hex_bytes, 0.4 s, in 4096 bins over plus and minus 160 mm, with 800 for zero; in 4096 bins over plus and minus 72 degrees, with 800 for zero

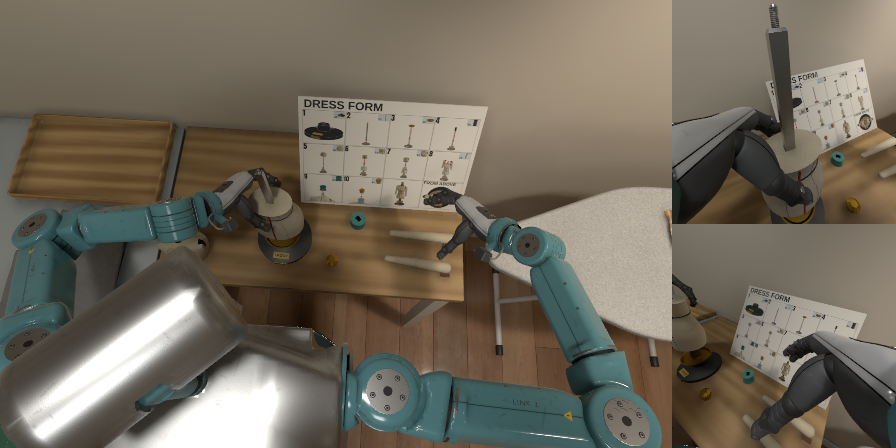R 204 874 294, -57 82 -6, -11 0 99, 96, tips 15 -12 123, 24 106 124, 6 106 125. L -147 858 340, 56 83 -8, -13 0 -99, 84, tips 15 3 124, 23 -97 125, 6 -96 125. Base. Camera 1095, -1 95 33, 100 1 0

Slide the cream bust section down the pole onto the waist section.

8008008008008008000008008008008008008008008008007867F75898008008001F6800800800800800800800800800800800800
